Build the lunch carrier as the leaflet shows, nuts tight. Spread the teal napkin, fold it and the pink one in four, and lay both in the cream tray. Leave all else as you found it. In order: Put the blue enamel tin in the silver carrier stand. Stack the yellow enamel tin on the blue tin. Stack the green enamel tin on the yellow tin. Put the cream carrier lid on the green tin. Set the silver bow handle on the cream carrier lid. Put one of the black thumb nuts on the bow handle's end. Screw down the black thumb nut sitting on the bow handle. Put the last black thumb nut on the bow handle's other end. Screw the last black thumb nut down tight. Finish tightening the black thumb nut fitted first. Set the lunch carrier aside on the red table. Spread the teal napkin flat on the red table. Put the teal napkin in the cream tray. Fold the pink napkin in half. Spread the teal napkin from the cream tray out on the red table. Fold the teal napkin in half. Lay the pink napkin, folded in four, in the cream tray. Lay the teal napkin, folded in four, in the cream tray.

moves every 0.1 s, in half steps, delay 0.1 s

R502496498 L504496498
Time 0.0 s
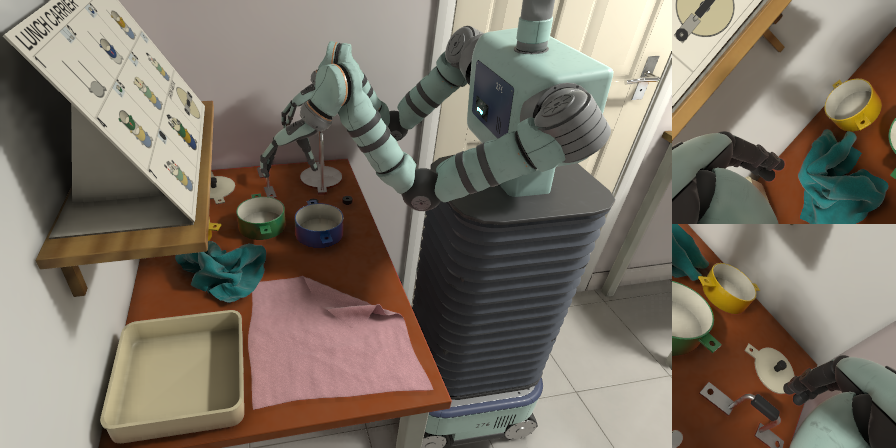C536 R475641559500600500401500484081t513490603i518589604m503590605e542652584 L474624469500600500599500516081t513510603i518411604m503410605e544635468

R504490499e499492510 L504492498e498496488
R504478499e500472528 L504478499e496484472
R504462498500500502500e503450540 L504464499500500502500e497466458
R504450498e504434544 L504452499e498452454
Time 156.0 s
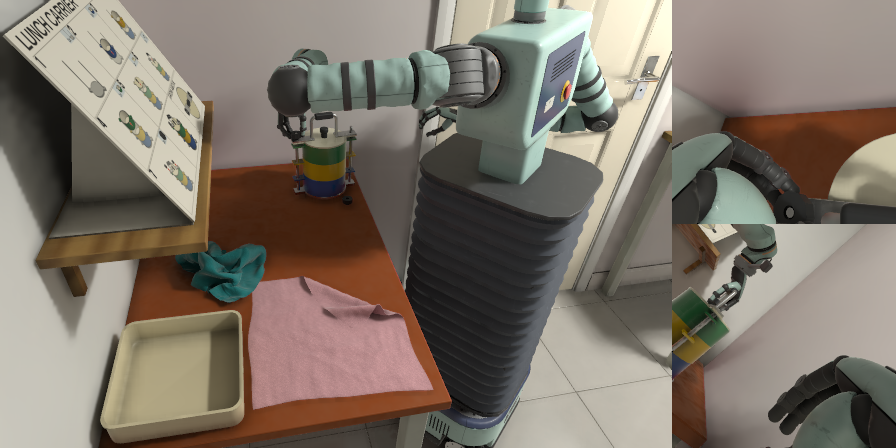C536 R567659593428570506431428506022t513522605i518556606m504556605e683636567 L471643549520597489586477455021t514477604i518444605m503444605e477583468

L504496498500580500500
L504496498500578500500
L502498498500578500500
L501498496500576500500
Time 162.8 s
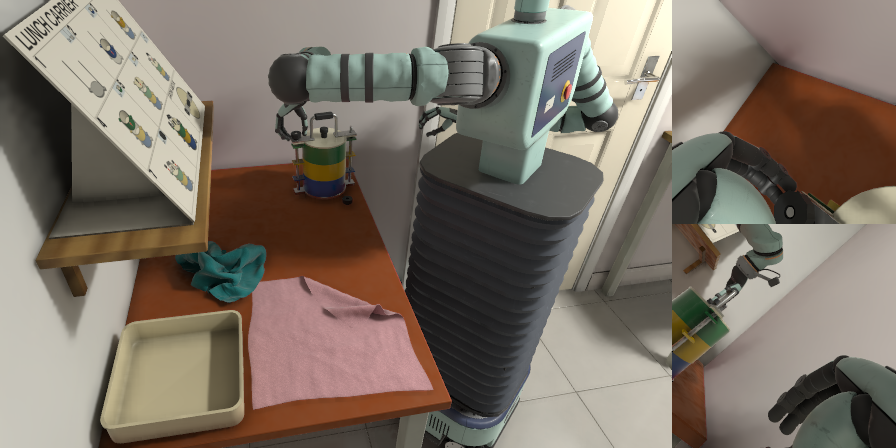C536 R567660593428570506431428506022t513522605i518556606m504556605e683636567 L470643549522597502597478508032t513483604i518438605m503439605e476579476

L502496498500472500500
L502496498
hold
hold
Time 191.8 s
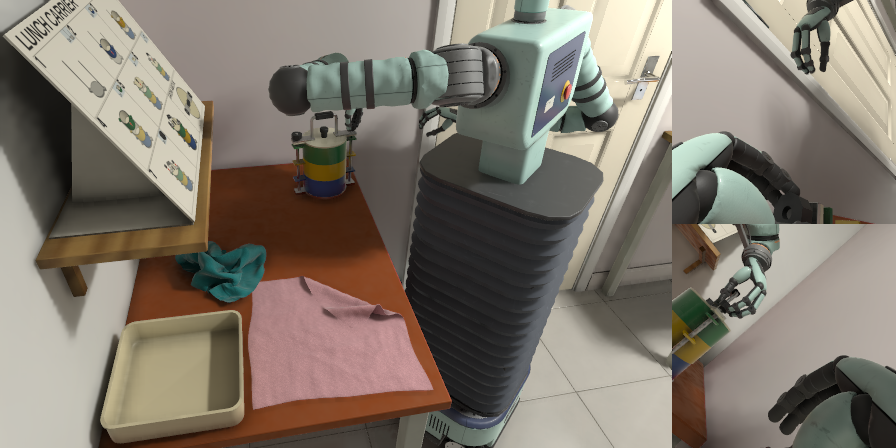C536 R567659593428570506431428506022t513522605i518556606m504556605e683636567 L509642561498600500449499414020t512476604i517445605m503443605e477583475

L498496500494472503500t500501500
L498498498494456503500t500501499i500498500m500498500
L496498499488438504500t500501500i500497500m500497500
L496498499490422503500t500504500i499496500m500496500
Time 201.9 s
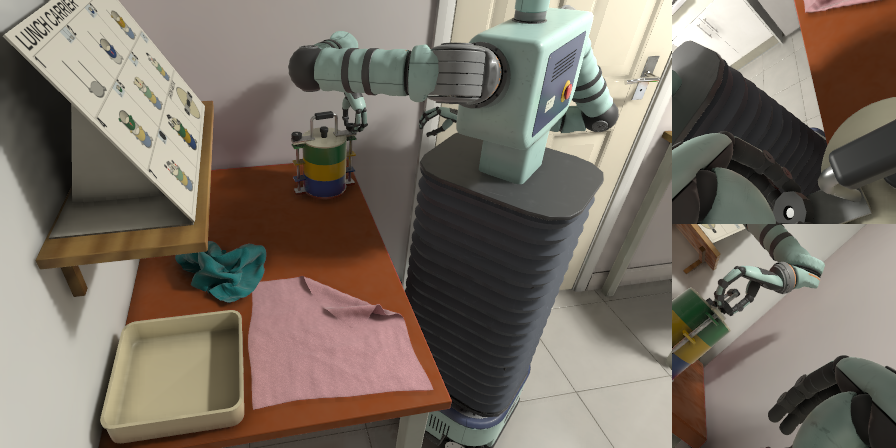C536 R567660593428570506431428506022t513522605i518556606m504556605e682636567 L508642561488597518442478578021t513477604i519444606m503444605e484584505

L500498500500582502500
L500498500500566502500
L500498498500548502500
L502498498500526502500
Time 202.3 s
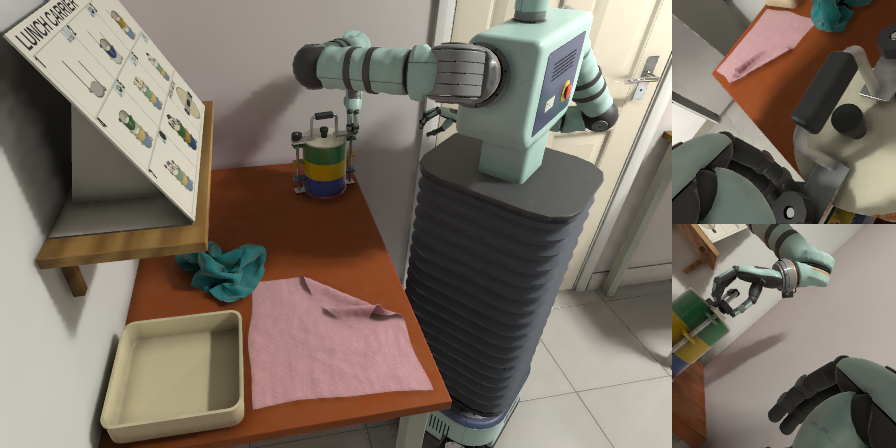C536 R567659593428570506431428506022t513522605i518556606m504556605e683636566 L508642561500598522494478597021t513477604i519444606m503444605e485584508

hold
hold
L502498498502496500500t499488497i499508498m501505499
L502498498502492500500t500496499i500503499m500502499
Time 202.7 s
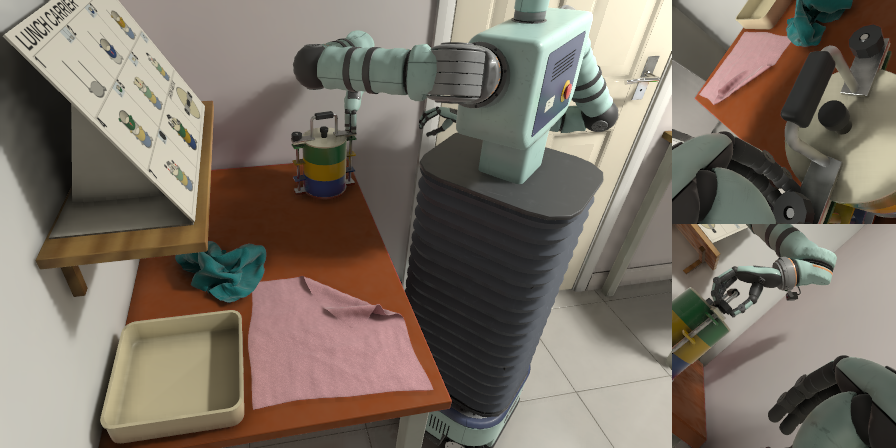C536 R567660593428570506431428506022t513522605i518556606m504556605e683635566 L508642561502598522506478597021t513478604i519444606m503444605e486584508

L502498498500486500500t500501500i500499500m500499500
L504498498500474500500t500501500i500498500
L504498499500456500500t501501500i500498500m500498500
L502496500500436502500t501502500i500498500m500497500
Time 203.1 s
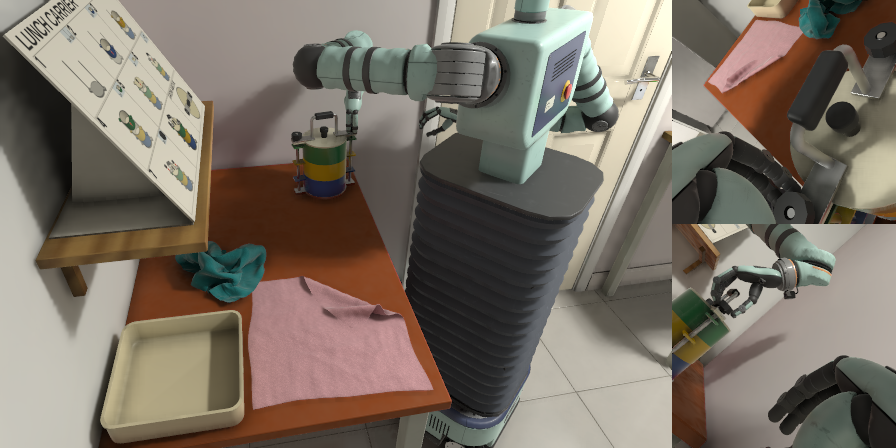C536 R567659593428570506431428506022t513522605i518556606m504556605e683635566 L508642561499598522494478597025t513480605i519443606m503442605e485584508

L502496498500416502500t500503500i500497500m500496500
L504498498500398500500i500497500m500497500
L504498498500392500500
L502496498502392500500i499499500m500500499
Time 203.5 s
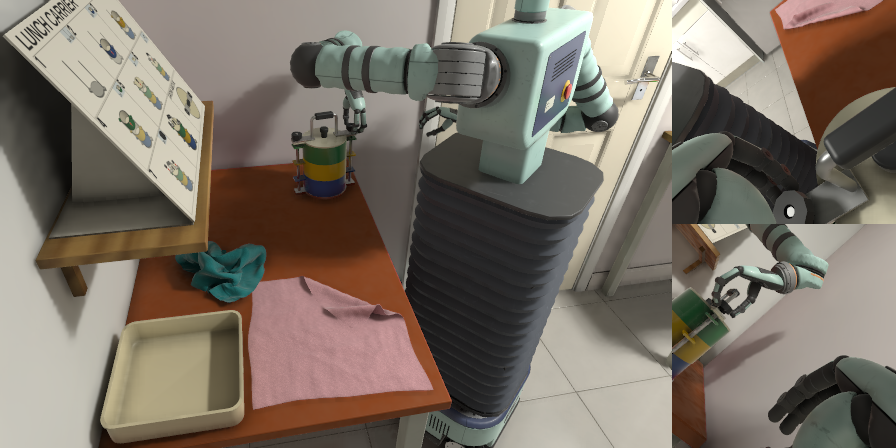C536 R567659593428570506431428506022t513522605i518556606m504556605e683636566 L508643561486597517439478576030t513482605i519439606m503439606e484583505

L502498500502392500500m500501500
L502498500500390498500
L502496500500390498500
L502498500502390500500
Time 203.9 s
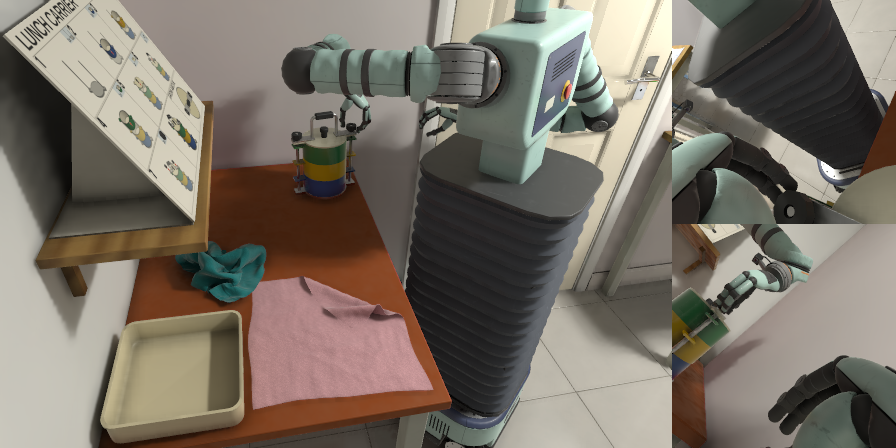C536 R567659593428570506431428506022t513522605i518556606m504556605e683636566 L508643561477597503404477516032t513483605i518438606m503439605e480582496

L500498500502392502500
L500498502500392500500
L500498502500392500500
L500498500500390500500
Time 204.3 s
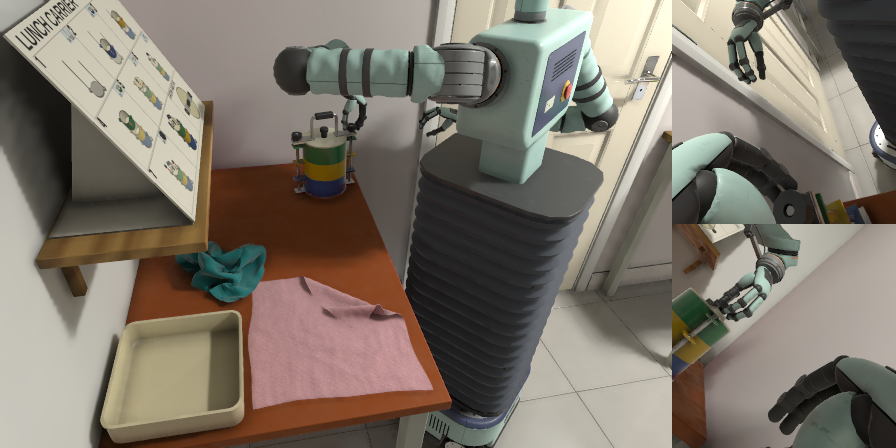C536 R567659593428570506431428506022t513522605i518556606m504556605e683636566 L508643561484597484431477432032t513483605i518438606m503439606e478578486

L500496500502390500500
L500496500502390500500e501484504
L498496500500390500500
L498498500500394500500
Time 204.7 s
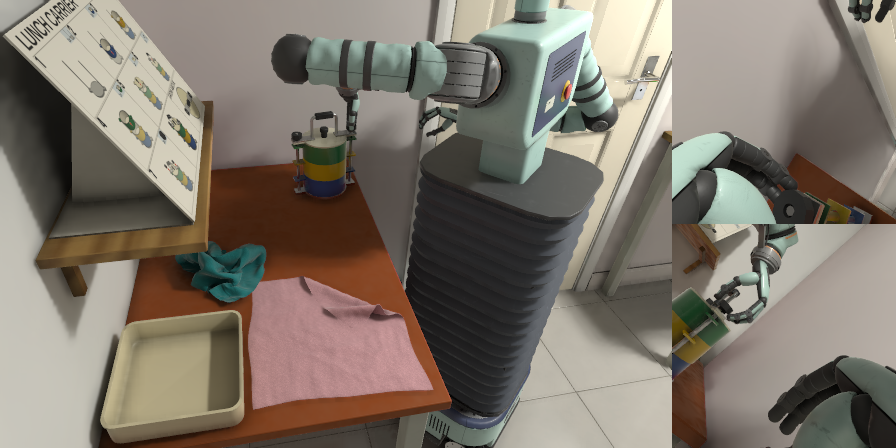C536 R567660593428570506431428506022t513522605i518556606m504556605e682636567 L509643561501597477504477403032t513483605i518438606m503439606e477573485

L498496500502412500500
L500496498502436500500
L502496498500466500500
hold
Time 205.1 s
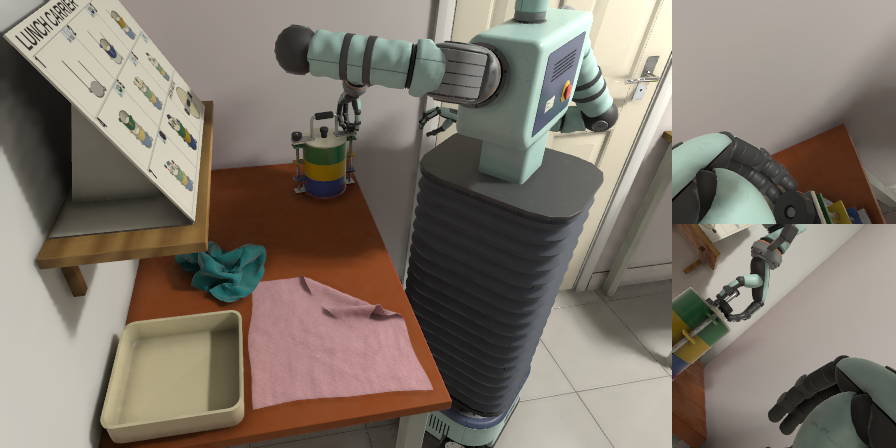C536 R567660593428570506431428506022t513522605i518556606m504556605e683636567 L508642562515597483562477425032t513483605i518438606m503439606e479570491

L502496498500498500500
hold
hold
L502498498500504500500t500497500i500504500m500504500
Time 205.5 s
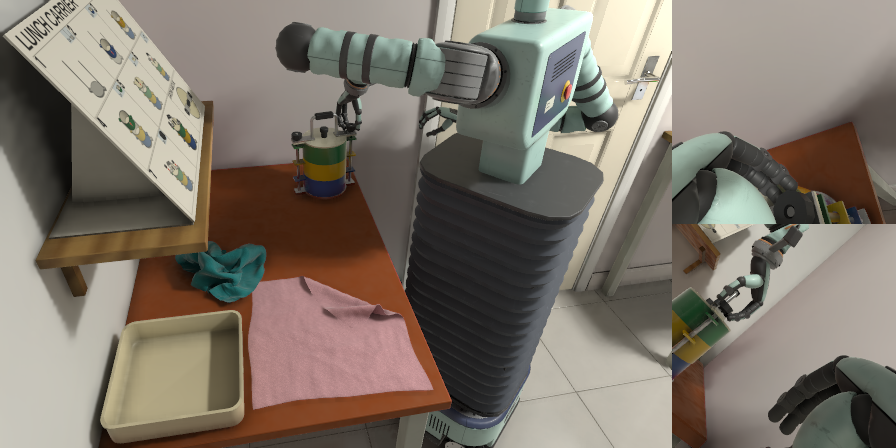C536 R567660593428570506431428506022t513522605i518556606m504556605e683636567 L508642562516597483566477428032t513483605i518438606m503439606e479570492

L502496498500508500500t500495500i500507500m500506500
L502496498500512500500t500495500
L502498498500518500500t499495500i500507500
L502498498500530500500t500497499i499504499m500502499
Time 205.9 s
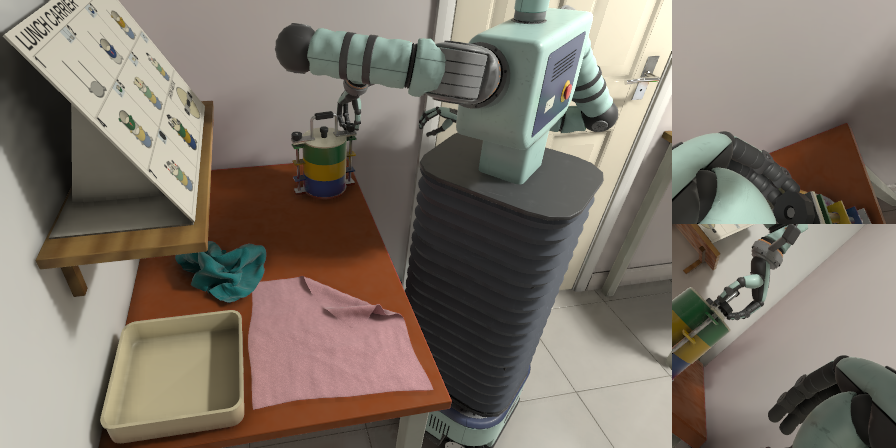C536 R567660593428570506431428506022t513522605i518556606m504556605e683636567 L508642562514597482560477424025t513480605i518443606m503443606e479570491

L503498496500542500500t500490497i499508497m501504498
L503498496500560500500t501484495i499511496m501506497
L503498496500576500500t500484495i500513496
L503496496502584500500t500485496
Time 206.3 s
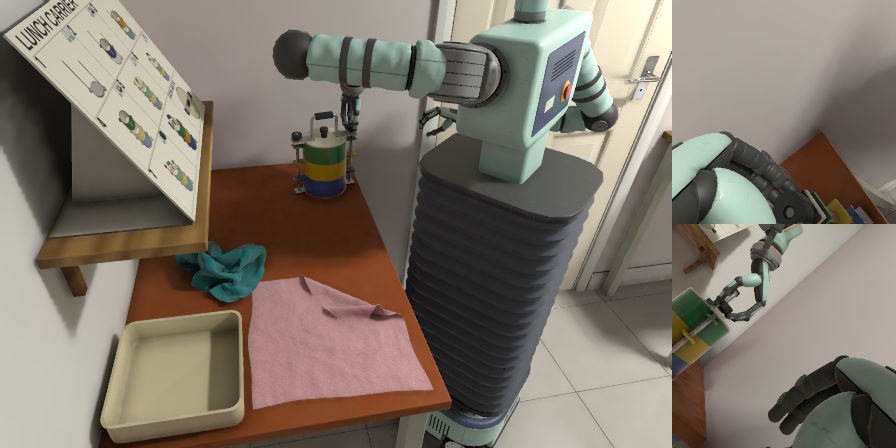C536 R567660593428570506431428506022t513522605i518556606m504556605e683636567 L509643561506597478528477407022t514478604i518443605m503443605e478572487

L503496496502584500500m500507498
L501496496500584500500
L501496496500584500500
L501498496500584500500
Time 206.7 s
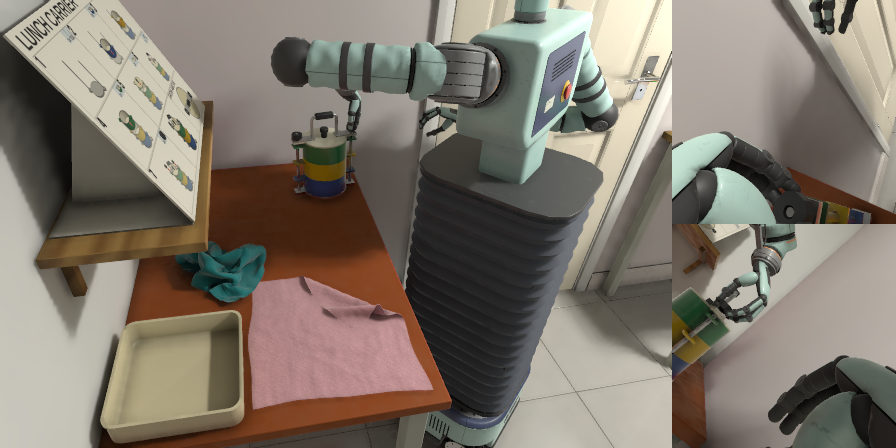C536 R567659593428570506431428506022t513522605i518556606m504556605e683636567 L509643561492597479467477409022t514478604i519444605m503443605e477574484

L501496496500584500500
L501496496500584500500
L499498496500584500500t500488496i499510497m500505498
L499498496500586500500t500490498i499508498
